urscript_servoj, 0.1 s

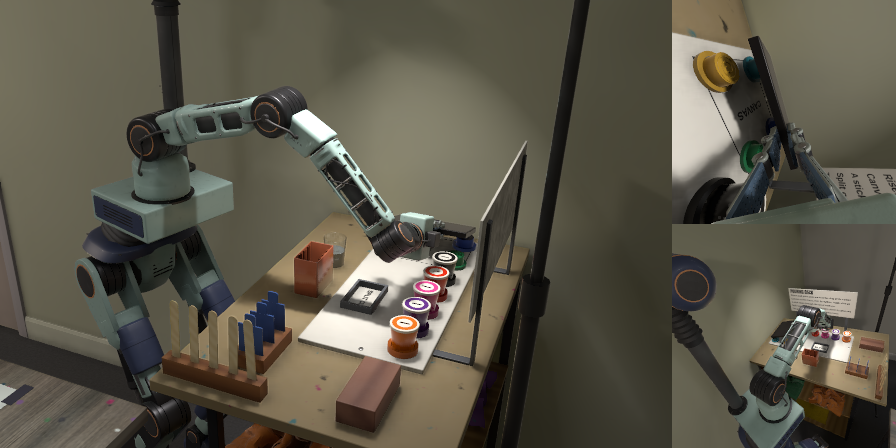R joints -9 67 2 69 76 77 133, 581 372 100, -18 94 -29, -9 28 96, 13. Torso joints 328. Base. Camera 1317 -922 775, -57 71 -41, 77 64 2
servoj([-0.1584, 1.1725, 0.0356, 1.2044, 1.3235, 1.3480, 2.3272])
rq_move(232)
set_torso([0.328])
set_base([0.000, 0.000, 0.0000])

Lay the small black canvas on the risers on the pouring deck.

servoj([-0.1570, 1.1845, 0.0371, 1.1948, 1.3248, 1.3478, 2.3247])
rq_move(255)
